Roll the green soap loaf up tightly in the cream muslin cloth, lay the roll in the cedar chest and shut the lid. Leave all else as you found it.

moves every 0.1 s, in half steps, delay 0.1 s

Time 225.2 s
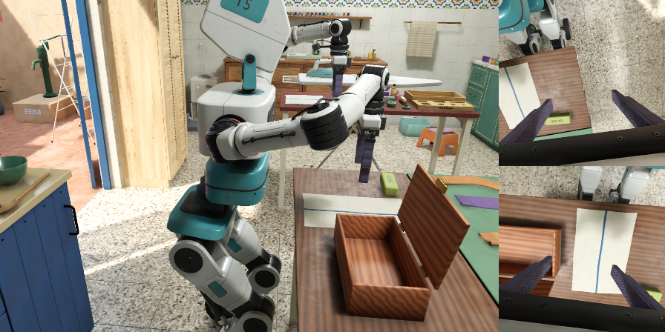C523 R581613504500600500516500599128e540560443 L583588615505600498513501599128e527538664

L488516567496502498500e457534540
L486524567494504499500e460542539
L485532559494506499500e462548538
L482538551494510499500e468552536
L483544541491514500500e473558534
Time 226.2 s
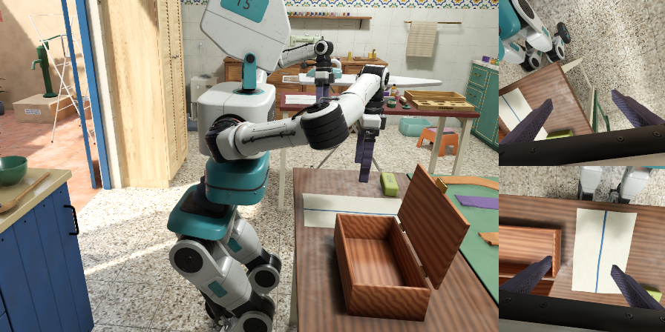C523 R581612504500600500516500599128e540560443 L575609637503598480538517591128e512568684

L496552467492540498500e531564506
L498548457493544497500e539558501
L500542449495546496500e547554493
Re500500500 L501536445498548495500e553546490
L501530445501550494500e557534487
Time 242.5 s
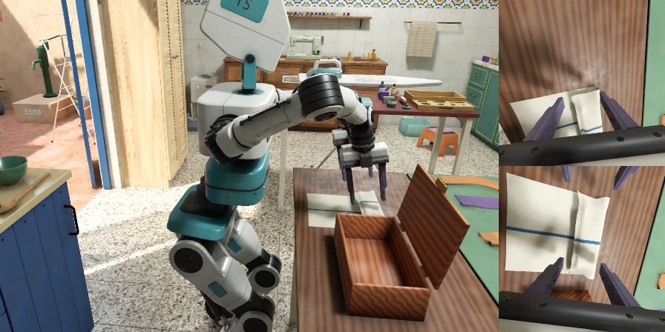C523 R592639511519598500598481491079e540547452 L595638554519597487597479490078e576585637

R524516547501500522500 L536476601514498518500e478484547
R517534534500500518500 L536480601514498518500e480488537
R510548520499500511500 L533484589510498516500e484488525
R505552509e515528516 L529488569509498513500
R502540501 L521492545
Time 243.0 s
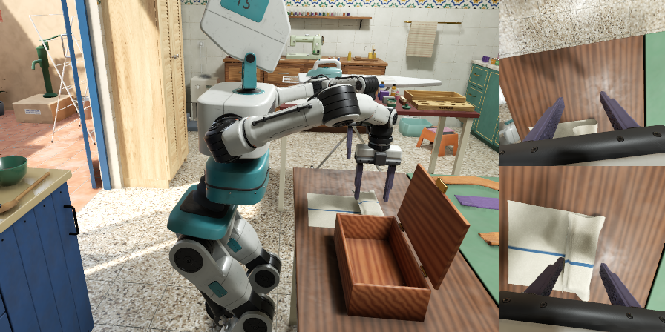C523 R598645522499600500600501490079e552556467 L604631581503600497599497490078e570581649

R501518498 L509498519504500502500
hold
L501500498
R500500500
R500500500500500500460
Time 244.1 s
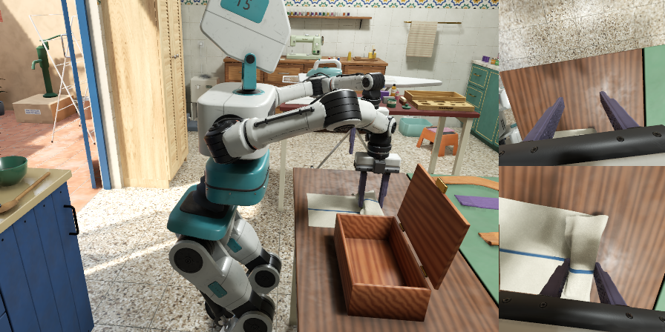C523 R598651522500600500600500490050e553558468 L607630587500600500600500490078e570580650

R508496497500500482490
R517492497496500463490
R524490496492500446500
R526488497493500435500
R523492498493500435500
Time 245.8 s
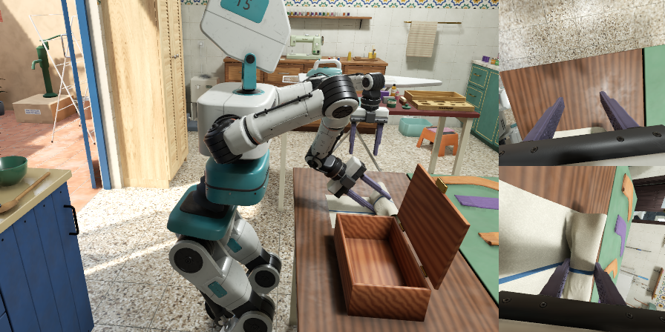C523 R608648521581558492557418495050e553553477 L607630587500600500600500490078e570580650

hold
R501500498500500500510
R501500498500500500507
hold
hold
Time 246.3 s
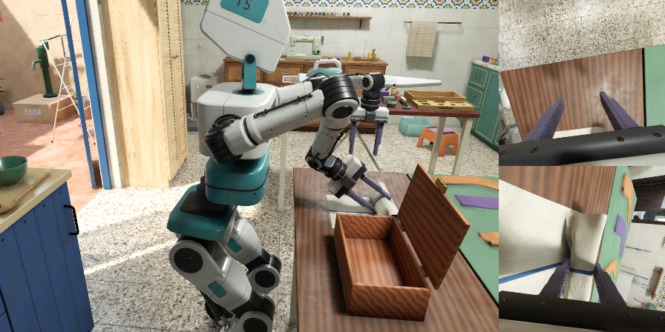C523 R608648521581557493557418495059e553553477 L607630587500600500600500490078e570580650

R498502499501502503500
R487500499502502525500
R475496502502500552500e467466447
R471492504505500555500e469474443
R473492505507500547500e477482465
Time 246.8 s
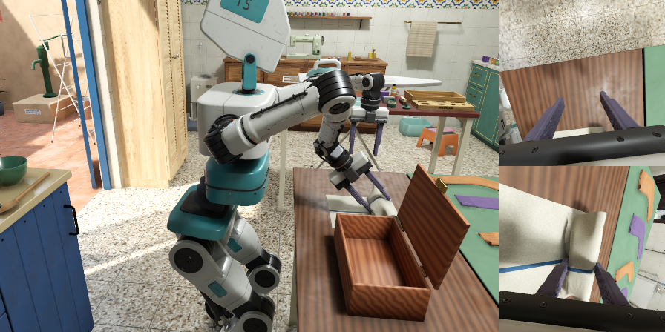C523 R604648521565576493576435493057e549549471 L607630587500600500600500490078e570580650

R476494504505500540500e486490478
R480494504504500537500e494500484
R507496499502500528500e504512491
R535498496502500519500
R533506496502500528500
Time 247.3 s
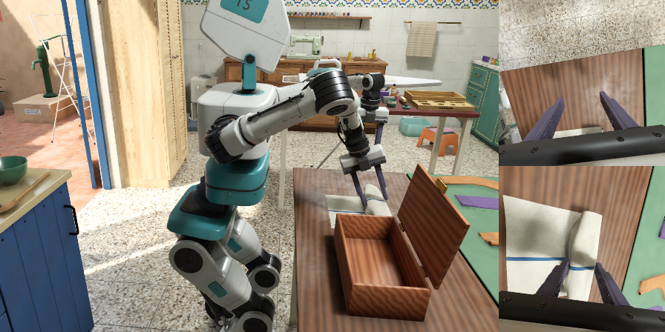C523 R603646521537593496593463491057e547548465 L607630587500600500600500490078e570580650

R514514498504500544500
R500516500505498546500
R496512500505498540500
R497506501502500523500
hold
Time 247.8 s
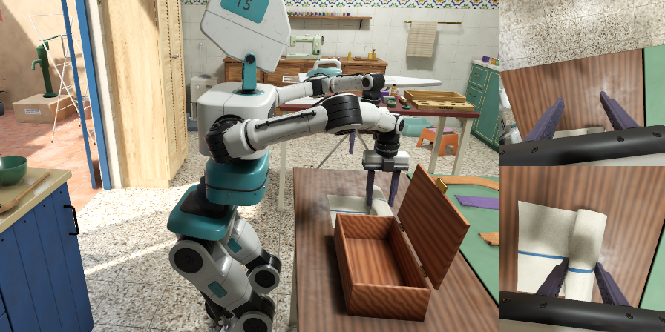C523 R605649521501600500600499490057e554561468 L607630587500600500600500490078e570580650

hold
hold
R501500498500500500490
R501500498500500500490
R500500500500500500490
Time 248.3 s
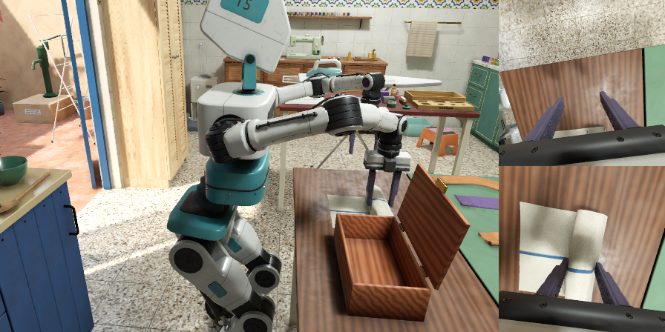C523 R605649521500600500600500490057e555562469 L607630587500600500600500490078e570580650

hold
hold
hold
R500500500500500500490
R500500500500500500490
R500500500500500500490
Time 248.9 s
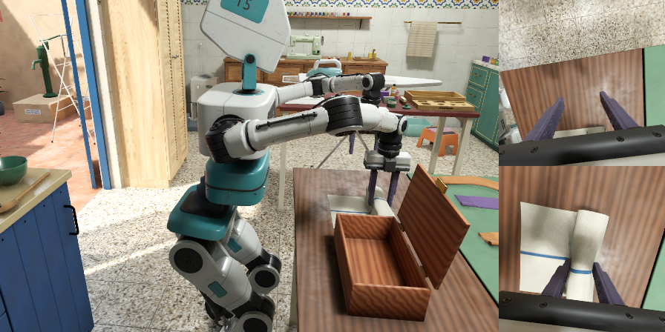C523 R605649521500600500600500490047e555562469 L607630587500600500600500490078e570580650

R500500500500500500490
R500500500500500500490
R500500500500500500490
R500500500500500500490
hold
R501500498501500498500
R503496499499500484500
R507494499496500467500
R507492499495500454500
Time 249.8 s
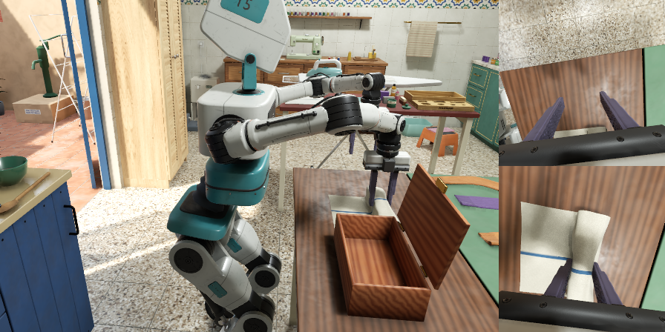C523 R605648521505600499599495490042e554560468 L607630587499600500600501490078e570580650

R508492497495500445500
R507494499492500441500
R507498499492500441500
R504500500494500446500e507496523
R506502501496500452500e524530511
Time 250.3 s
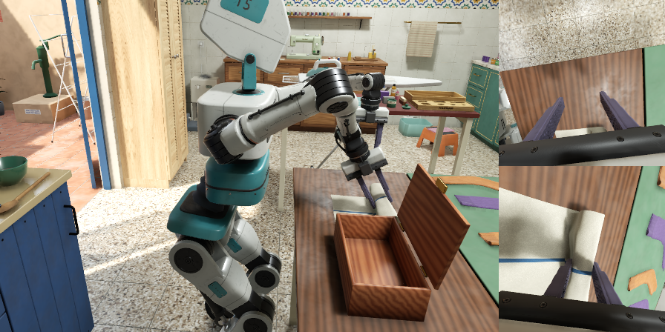C523 R607647521554584494584446492042e547546469 L607630587499600500600501490078e570580650

R507502503498500466500
hold
hold
hold
R500500500500500500523
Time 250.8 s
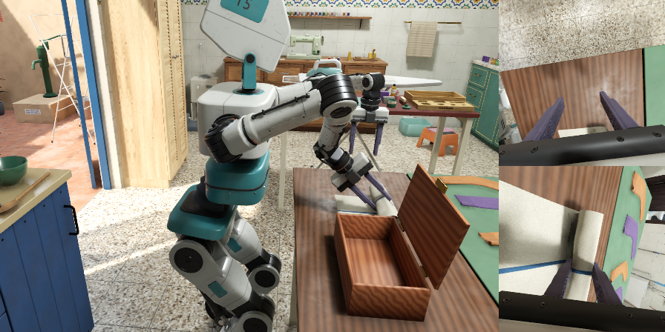C523 R608648521573568493568427494042e551551471 L607630587500600500600500490078e570580650

hold
hold
hold
hold
hold
R500500500499500502500
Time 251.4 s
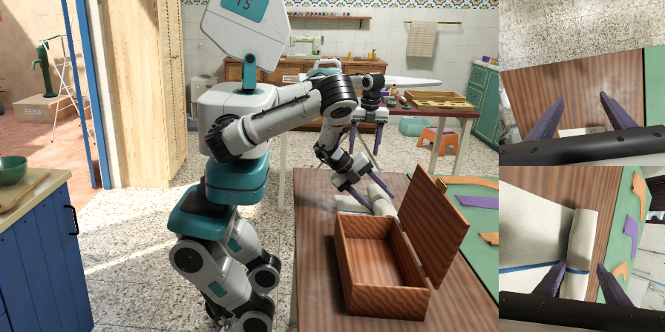C523 R608648521573568493568427494065e551551471 L607630587500600500600500490078e570580650

R487502500501500521500
R469504501505500542500
R463500503505500546500
R471496504505500540500
R479496503503500530500
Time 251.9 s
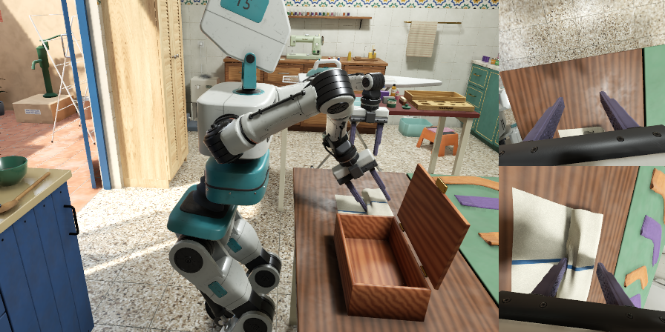C523 R603648521554584494584446492065e547547468 L607630587500600500600500490078e570580650

R483500503503500521500
R509500500501500516500
R539500496500500513500
R538508494502500525500
R517516497505500542500
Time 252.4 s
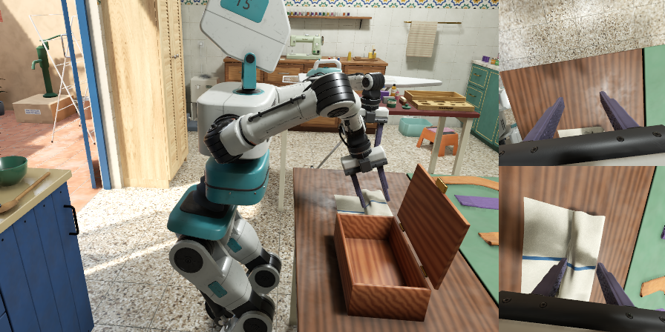C523 R603647522535593496593464491065e548550465 L607630587500600500600500490078e570580650

R503516499505500546500
R497512501505500542500
R496506503503500526500
hold
hold
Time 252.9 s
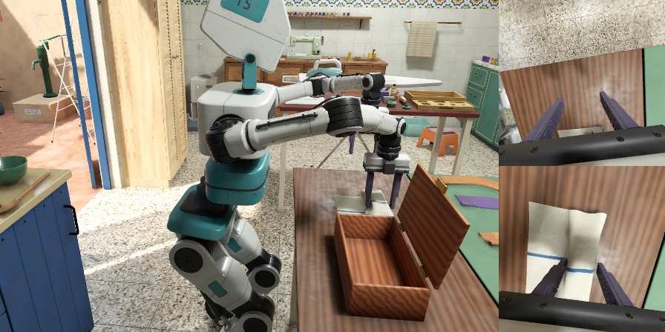C523 R605651521500600500600500490065e555563469 L607630587500600500600500490078e570580650

hold
hold
R501500498500500500460
R500500500500500500460
R500500500500500500460
hold
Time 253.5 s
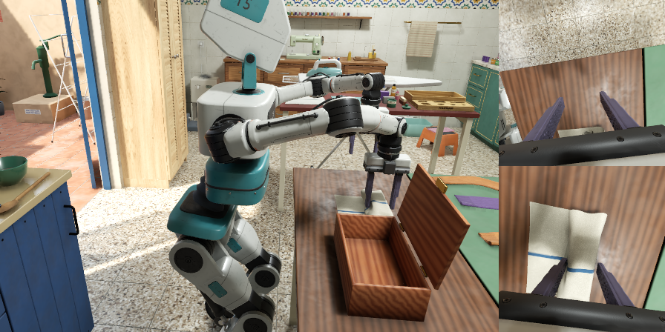C523 R605651521500600500600500490065e555563469 L607630587500600500600500490078e570580650

R500500500500500500460
R500502500500500500490
R503500499500500491490
R505496498496500471490
R508490497493500453500e469440486
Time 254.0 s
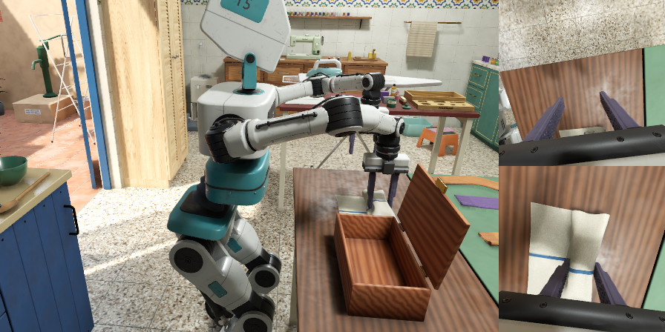C523 R605650521505600499599495490050e555562469 L607630587500600500600500490078e570580650

R510488498493500439500e461424497
R508490497493500435500e467430518
R504494500494500438500e485456533
R504496500492500441500
R506500501494500442500e528538520
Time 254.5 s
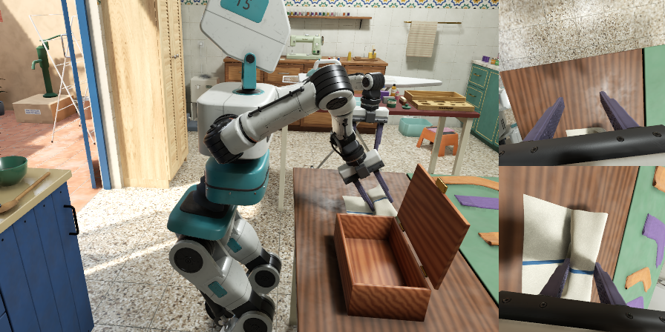C523 R607648521559581494580441493050e547546470 L607630587500600500600500490078e570580650

R508502502495500445500
R505500504498500466500
R503500504499500488500
hold
R503500499
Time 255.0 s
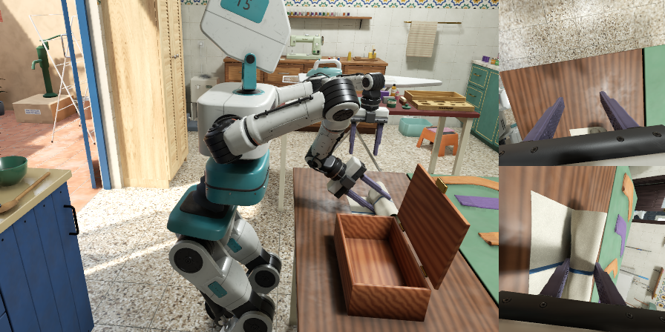C523 R608648521581558492557418495050e553554476 L607630587500600500600500490078e570580650

R503500499500500500510
R503500499500500500507
hold
hold
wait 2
R497500501499500502500
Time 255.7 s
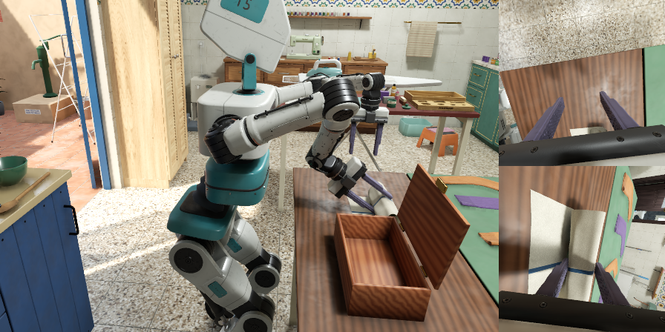C523 R608648521581558492558418495057e553554475 L607630587500600500600500490078e570580650

R487500499502502525500
R474498499505502551500
R470492503507500556500
R472490507507498547500
R478492505505500542500
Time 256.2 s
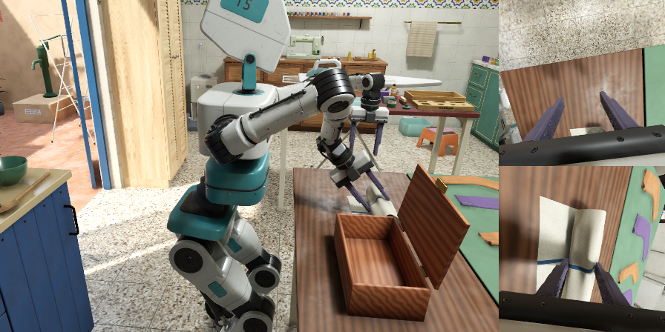C523 R603648521561579493579439492057e547546470 L607630587500600500600500490078e570580650

R481496502504500537500
R506496501503500526500
R535498496502500519500
R533506496502500529500
R515514496504500544500
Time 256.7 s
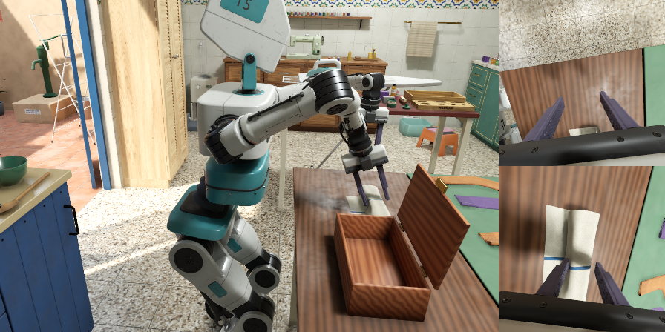C523 R604646522535594497593465491057e547548466 L607630587500600500600500490078e570580650

R500516500505500546500
R496512500504498539500
R497506501502498523500
hold
hold
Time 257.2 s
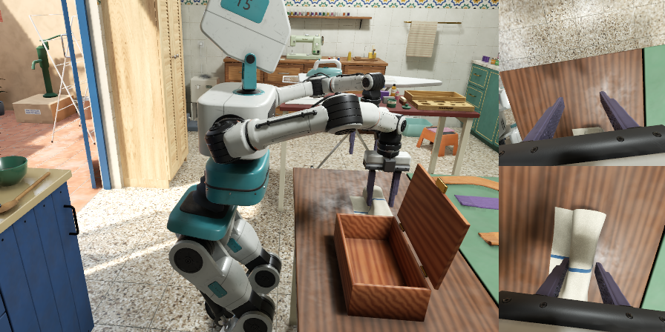C523 R605649521500600500600500491057e555561470 L607630587500600500600500490078e570580650

R500498500
hold
hold
R498500499
hold
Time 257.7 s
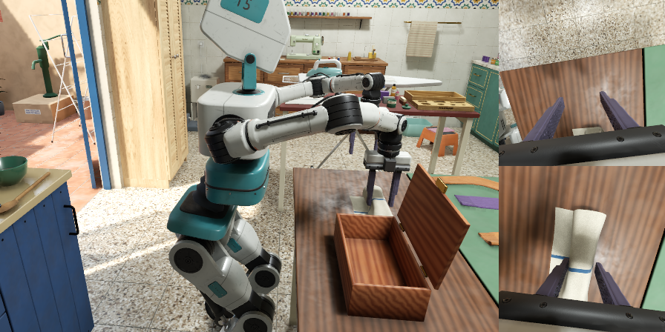C523 R605649521500600500600500491057e555561470 L607630587500600500600500490078e570580650

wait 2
R502500501500500500460
R500500500500500500460
R499500502500500500460
hold
R500500500500500500490
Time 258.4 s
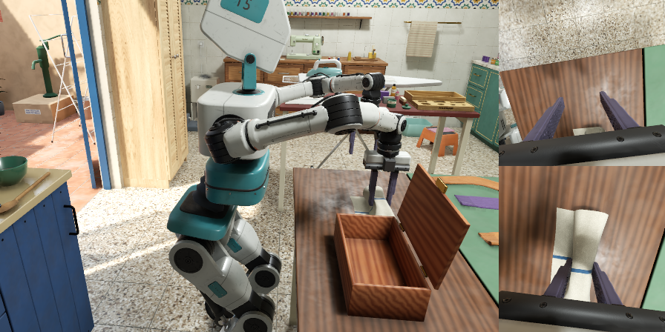C523 R605649521500600500600500491042e555561470 L607630587500600500600500490078e570580650

R500498500502500501490
R503498499499500493490
R505494498497500474500
R507492499495500458500
R507492499494500446500e465434495
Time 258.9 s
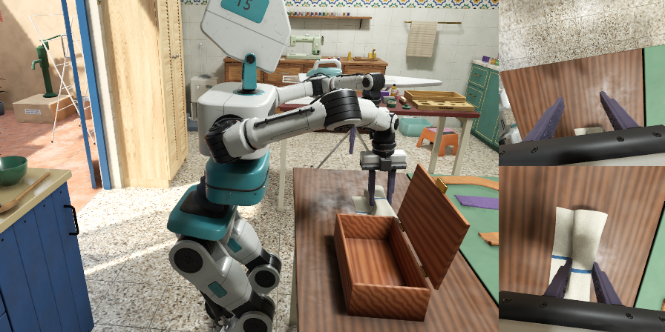C523 R606648521514599498599486491042e553558468 L607630587499600500600501490078e570580650

R507492499494500442500
R505496498494500442500
R505500498493500444500e498482528
R506502501493500448500e521524512
R507502503499500460500
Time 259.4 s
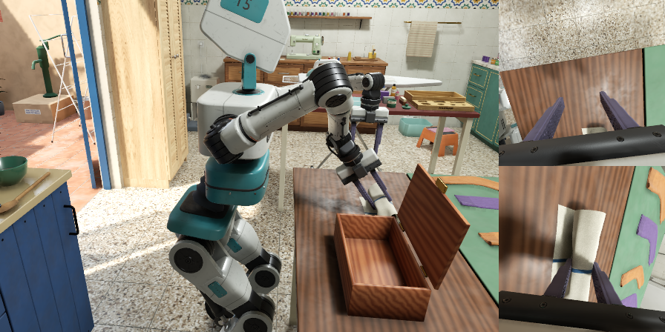C523 R607647521563577493577437494042e547545471 L607630587500600500600500490078e570580650

R505500503500500480500
hold
hold
hold
R502498501500500500523
hold
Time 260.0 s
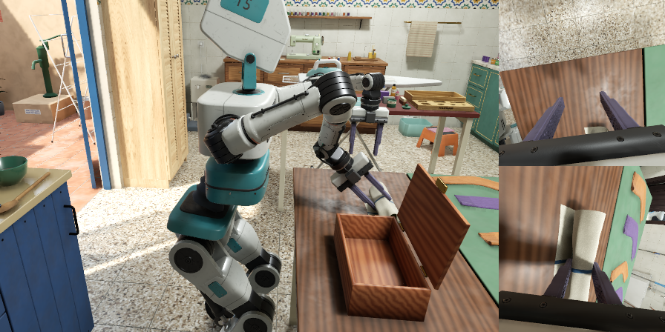C523 R608647521573569493568427494042e550549472 L607630587500600500600500490078e570580650

hold
R500500500
hold
hold
R494502499501502507500
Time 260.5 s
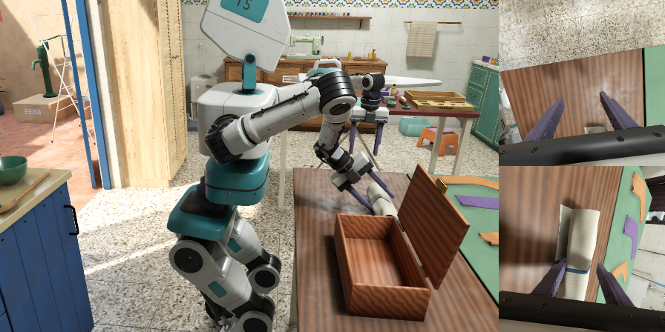C523 R608647521573568493568427494065e550549472 L607630587500600500600500490078e570580650

R476504500502502529500
R464502501503500546500
R467498504506500545500
R475496506504500537500
R480498504503500526500
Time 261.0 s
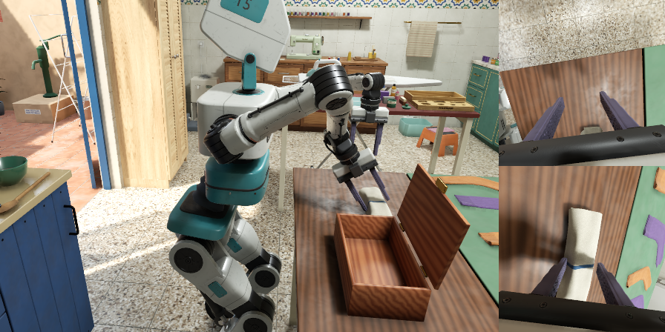C523 R602648521551586494585448492065e546545468 L607630587500600500600500490078e570580650

R490500502502500519500
R521500497502500514500e508512497
R543502494501500516500
R531512495503500532500
R511518501505500546500
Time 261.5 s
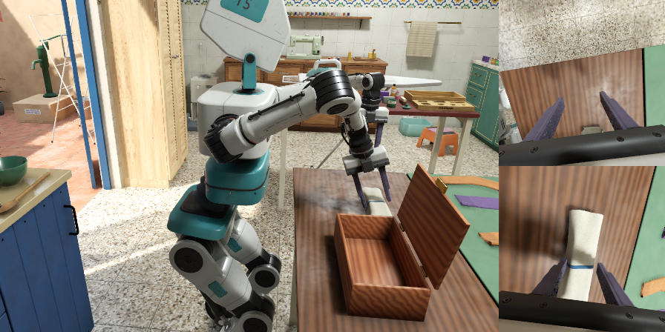C523 R604647521534594496594466491065e548548467 L607630587500600500600500490078e570580650

R499516502506500545500
R496510500504500535500
R497504501502498519500
R499500502
hold
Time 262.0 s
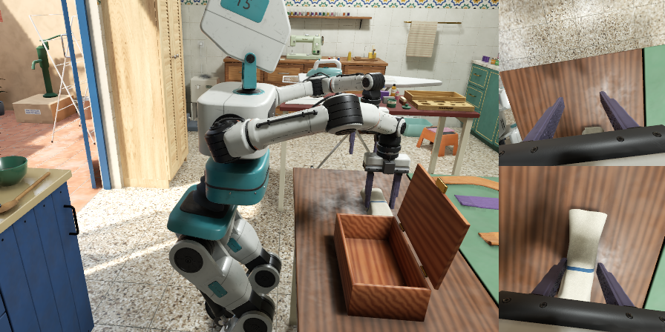C523 R605651522499600500600501491065e555561470 L607630587500600500600500490078e570580650

hold
R501500498500502500460
R501500498500502500460
R501500498500500500460
R500500500500500500490
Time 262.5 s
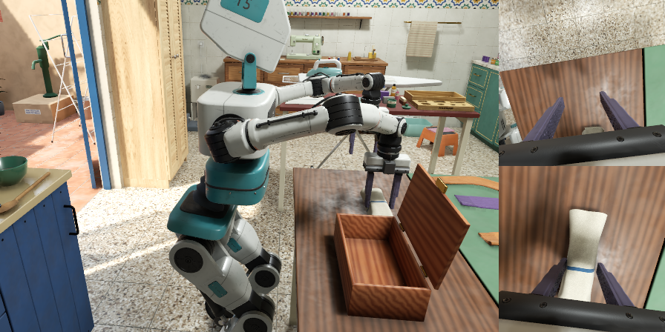C523 R605650521499600500600501490059e555561470 L607630587500600500600500490078e570580650

R500502500500500500490
R500502500500500500490
R500502500500500500490
hold
hold
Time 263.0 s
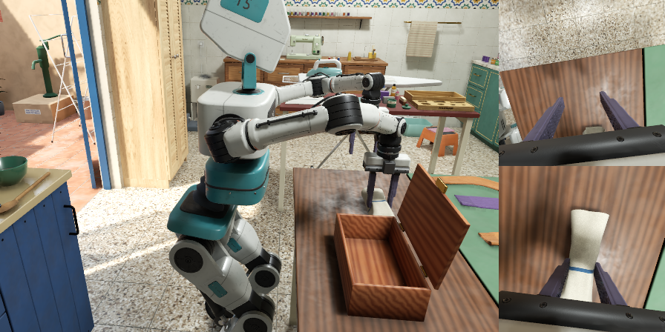C523 R605650521500600500600500490051e555561470 L607630587500600500600500490078e570580650

hold
R503500499499500493500
R505496498497500474500
R510492498494500455500
R510488498493500439500
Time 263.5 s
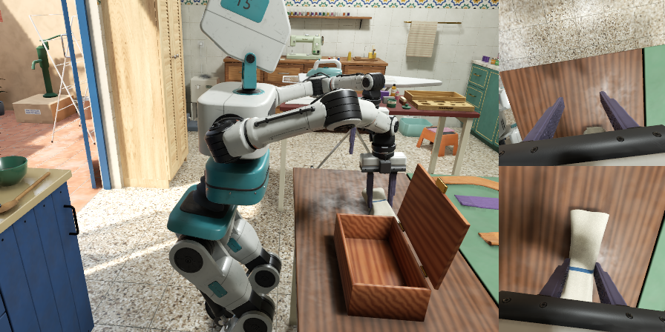C523 R606650521513599498599487490051e553558468 L607630587499600500600501490078e570580650

R509490500493500435500
R504494500492500437500
R503496499492500441500
R504500500493500444500e526532521
R508502502495500445500
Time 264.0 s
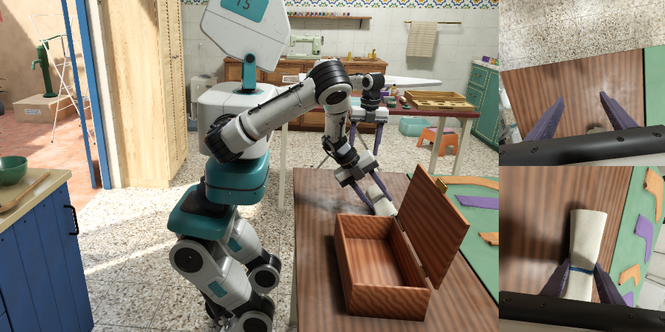C523 R607648521567574493574433494050e547544474 L607630587500600500600500490078e570580650

R507502503498500462500
hold
R504500502
hold
hold
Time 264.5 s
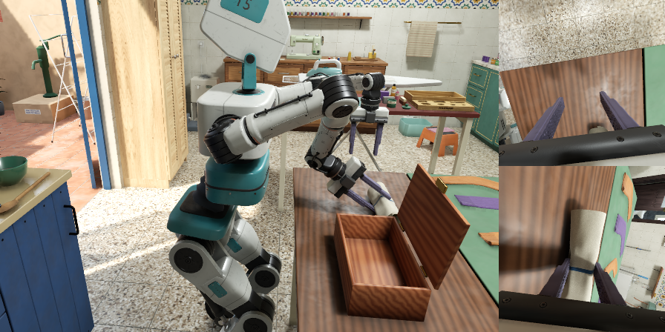C523 R608648521581558492557418495050e553552478 L607630587500600500600500490078e570580650

hold
R500500500500500500510
R500500500500500500507
hold
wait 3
R496500498502500510500
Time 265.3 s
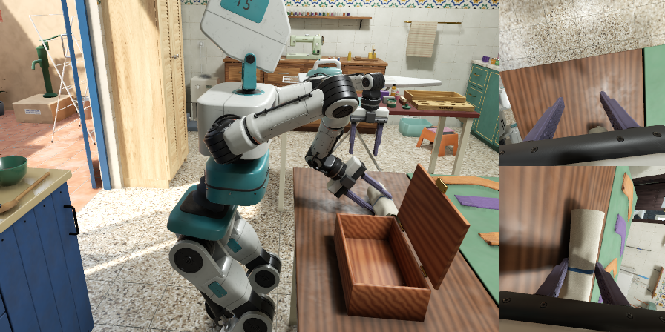C523 R608648521581558492557418494057e553552477 L607630587500600500600500490078e570580650

R483500499503500537500
R471494500505500555500
R469490505506500554500
R475492506506500545500
R479496503505500540500
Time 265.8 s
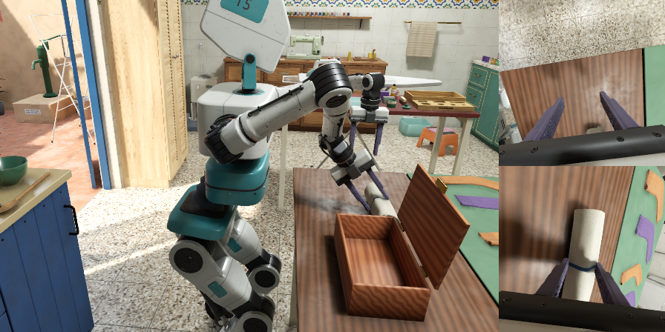C523 R603647521558581494581441492057e546544471 L607630587500600500600500490078e570580650

R490496502504500533500
R519496498502500523500
R537500496501500521500
R527510495502500534500
R507520499505500546500
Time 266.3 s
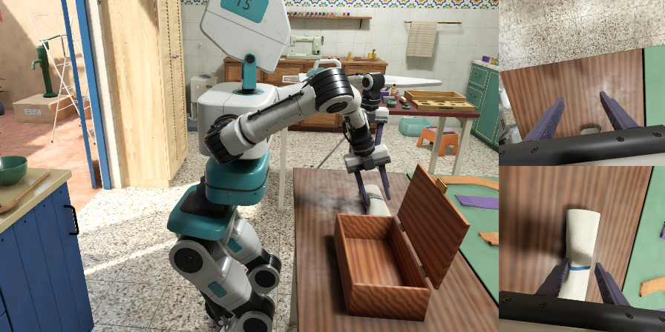C523 R604646521533594497594467490058e547548467 L607630587500600500600500490078e570580650

R497534501506498545500
R496534500504498533500
R497520501501500516500
hold
hold
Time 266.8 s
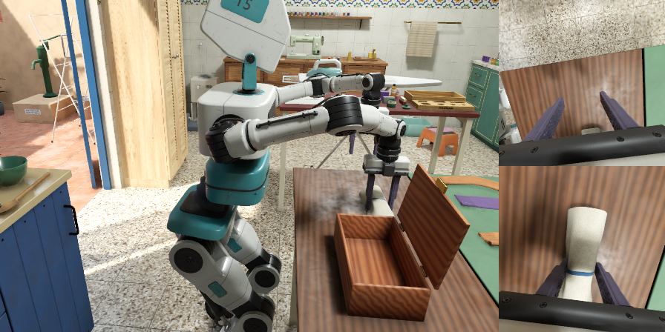C523 R605652521499600500600501490057e555562470 L607630587500600500600500490078e570580650

hold
hold
hold
hold
hold
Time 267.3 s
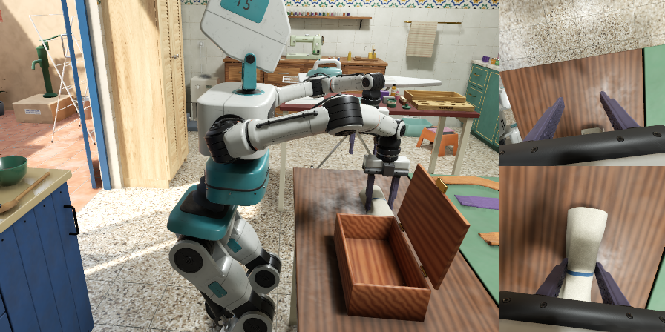C523 R605652521500600500600500490057e555562470 L607630587500600500600500490078e570580650

hold
R500500500500500500490
R500500500500500500490
R500500500500500500490
hold
R500500500500500500490
R500500500500500500490
R501500498500500500490
R501500498500500500490
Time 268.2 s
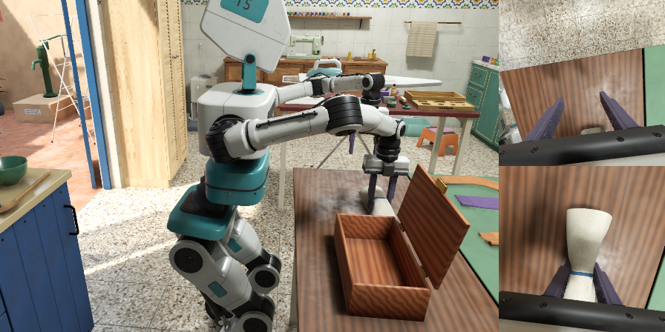C523 R605652521500600500600500490043e555562470 L607630587500600500600500490078e570580650

R500500500500500500490
R498482499
R497452496
R494420490498500499500
R486400478e471446486
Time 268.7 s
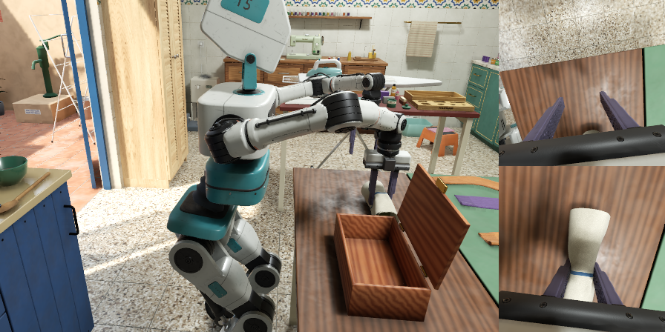C523 R605646521500600500600500490043e554560469 L607630587499600500600501490078e570580650

R477396465497500501500e463442476
R468402452496500500500
R463420434
R459440417498498499500
R457462404
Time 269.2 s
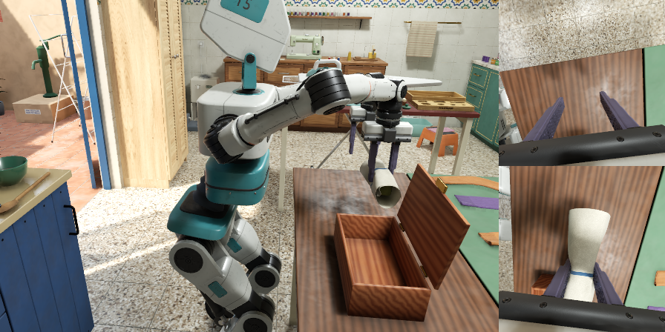C523 R597621507502600497600498490043e543546460 L607630587499600500600501490078e570580650

R457480398e436496424
R458494396e435504427
R459500395
R460504393500500500500
R462506394
